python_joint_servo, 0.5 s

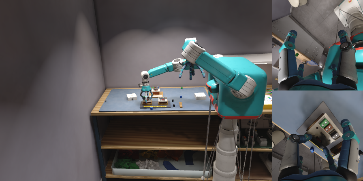R joints 73 42 -80 42 -85 77 12, 601 -370 89, -2 -1 -100, -100 -2 2, 45, tips 0 -28 122, 78 0 120, 0 30 123, -78 0 120. L joints 125 27 -74 100 -50 115 9, 272 60 426, 1 50 -87, -1 -87 -50, 126, tips 0 73 123, 73 0 123, 0 -73 123, -73 0 123. Torso joints 536. Base. Camera 445 1368 864, 13 -92 -37, -99 -11 -7
right.servo_j([1.281, 0.738, -1.404, 0.735, -1.491, 1.338, 0.214])
right.gripper.move(0.045)
right.move_thumb(0.000, -0.028, 0.122)
right.move_index(0.078, 0.000, 0.120)
right.move_middle(0.000, 0.030, 0.123)
right.move_ring(-0.078, 0.000, 0.120)
left.servo_j([2.177, 0.470, -1.295, 1.740, -0.876, 2.008, 0.164])
left.gripper.move(0.126)
left.move_thumb(0.000, 0.073, 0.123)
left.move_index(0.073, 0.000, 0.123)
left.move_middle(0.000, -0.073, 0.123)
left.move_ring(-0.073, 0.000, 0.123)
torso.move(0.536)
base.move(0.000, 0.000, 0.000)

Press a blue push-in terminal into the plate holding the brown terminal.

right.servo_j([1.299, 0.832, -1.418, 1.088, -1.515, 1.331, 0.726])
right.gripper.move(0.037)
right.move_thumb(0.000, -0.024, 0.123)
right.move_index(0.096, 0.000, 0.108)
right.move_middle(0.000, 0.026, 0.123)
right.move_ring(-0.097, 0.000, 0.109)
left.servo_j([2.176, 0.471, -1.295, 1.740, -0.877, 2.008, 0.163])
